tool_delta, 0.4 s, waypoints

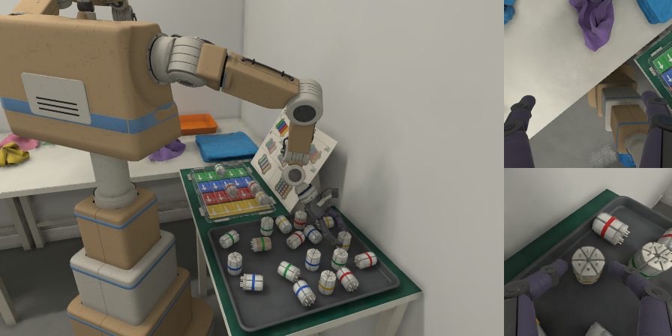R 300 588 722, 66 66 -37, -49 0 -87, 50, tips 0 -33 146, 0 33 147. L -488 261 1283, 0 100 0, 94 0 -34, 126, tips 0 75 146, 0 -74 147. Base. Camera 634, 2 45 89, 100 -5 0

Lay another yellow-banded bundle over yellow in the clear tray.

R500500500500500500490t500505500i500495500 L500500500500500500500 B500500501
